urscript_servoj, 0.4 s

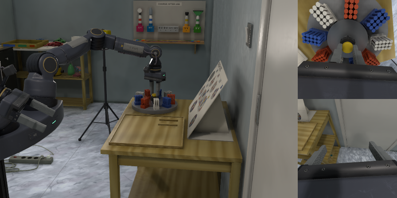R joints 30 -8 -14 140 83 38 40, 374 -305 248, 82 27 -50, 31 -95 0, 110. L joints 63 58 56 57 116 -78 -128, 483 586 79, 0 -1 -100, -93 37 0, 26. Torso joints 537. Base. Camera 879 -1098 591, -24 92 -30, 97 25 0
servoj([0.5246, -0.1428, -0.2415, 2.4488, 1.4548, 0.6594, 0.7032]) # right
rq_move(0) # right
servoj([1.1055, 1.0108, 0.9792, 0.9924, 2.0253, -1.3604, -2.2316]) # left
rq_move(194) # left
set_torso([0.537])
set_base([0.000, 0.000, 0.0000])

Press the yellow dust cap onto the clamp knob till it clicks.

servoj([0.5234, -0.1422, -0.2399, 2.4484, 1.4565, 0.6571, 0.7034]) # right
servoj([1.1060, 1.0316, 0.9704, 0.9922, 2.0143, -1.3403, -2.2285]) # left
rq_move(255) # left
